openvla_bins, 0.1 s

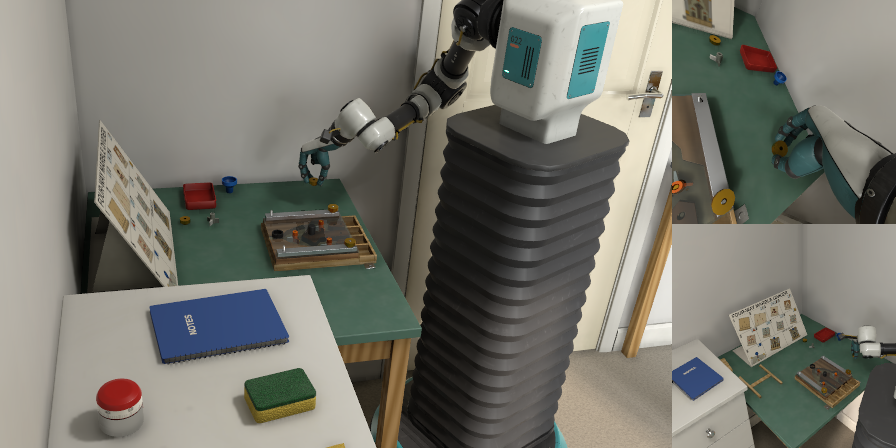R -57 -118 2007, -6 87 48, -83 -32 46, 19, tips 15 28 125, 24 62 126, 6 63 125, -10 42 60, -22 40 54. Base. Camera 978, 6 -87 -49

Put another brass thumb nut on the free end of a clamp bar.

122 135 117 128 125 126 12 128 128 128 128 128 128 128 128 128 128 128 128 128 128 128 128 128 128
